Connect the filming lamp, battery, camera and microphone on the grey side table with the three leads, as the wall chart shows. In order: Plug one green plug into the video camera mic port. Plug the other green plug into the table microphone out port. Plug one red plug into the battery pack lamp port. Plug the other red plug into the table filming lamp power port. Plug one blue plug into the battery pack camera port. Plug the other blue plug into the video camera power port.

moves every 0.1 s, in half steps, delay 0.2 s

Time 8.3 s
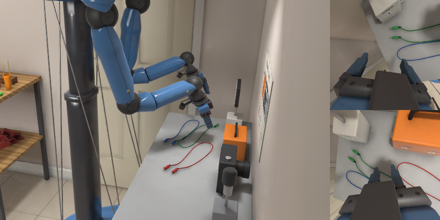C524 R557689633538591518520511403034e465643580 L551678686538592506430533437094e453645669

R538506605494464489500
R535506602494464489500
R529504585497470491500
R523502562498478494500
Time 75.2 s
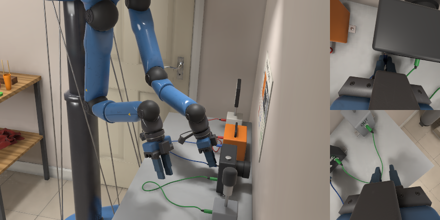C524 R504680506528592472428501430026e433645578 L552698556536593492478500402011e492631629

L524500496
L522500496
hold
L508500499
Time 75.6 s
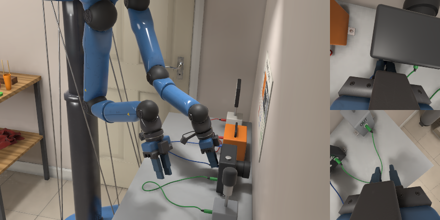C524 R503680506528592472428501430026e432645578 L555698555535593493478500402011e494630627

L502500499
L498500501
L496500501
hold
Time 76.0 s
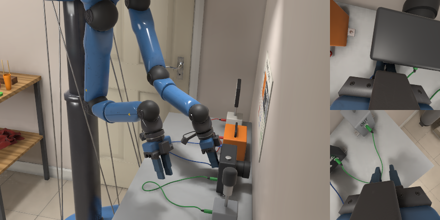C524 R504680506528592472428501430026e433645578 L555698555536593492478500402011e494630627

hold
hold
L496500501500500500515
hold
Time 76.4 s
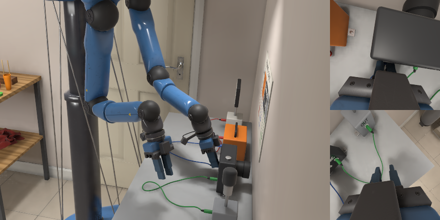C524 R504680506528592472428501430026e433645578 L555698555537593492478500402011e493630628

hold
hold
L496498501
hold
hold
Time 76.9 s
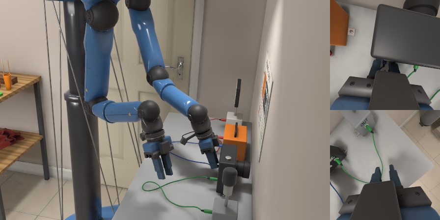C524 R504680506528592472428501430026e433645578 L554698555537593492478500402026e493630628

hold
hold
L482472504497502503500
L462446505489502506500
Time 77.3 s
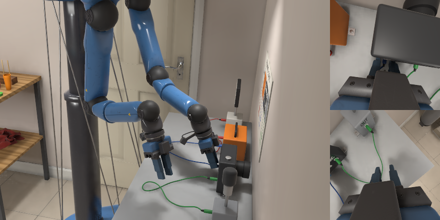C524 R504680506528592472428501430026e433645578 L554698555537593492478500402026e493630628

L440440509482504509500
L423444511477506513500
L411456513474506516500
L405470513474506516500
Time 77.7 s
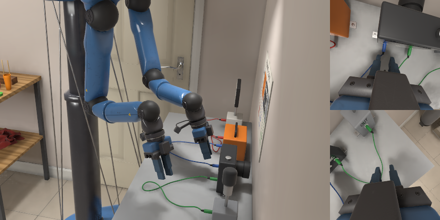C524 R504680506528592472428501430026e433645578 L544687556531593482476489403026e488636635

L419480510478504515500
L440486509484502510500
L467492503491502505500
L489498500
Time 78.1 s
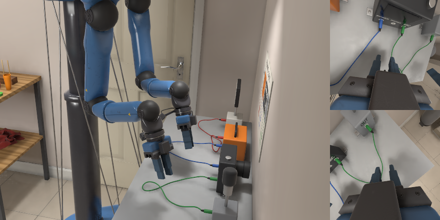C524 R504680506528592472428501430026e433645578 L526680559521591464475470408026e479642649

hold
hold
hold
hold
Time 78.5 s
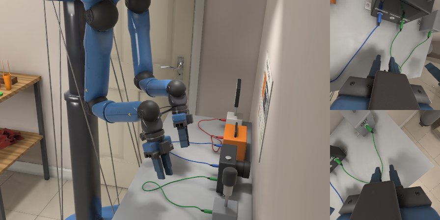C524 R504680506528592472428501430026e433645578 L524680559519590462475467409026e477643652

hold
hold
hold
hold
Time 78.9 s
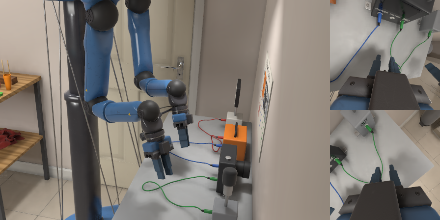C524 R504680506528592472428501430026e433645578 L524680559519590462475467409026e477643652

hold
hold
hold
hold
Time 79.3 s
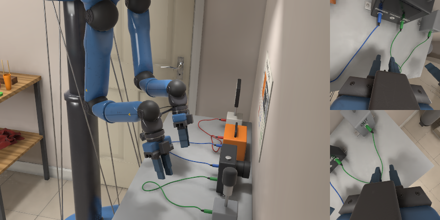C524 R504680506528592472428501430026e433645578 L524680559519590462475467409026e477643652

done
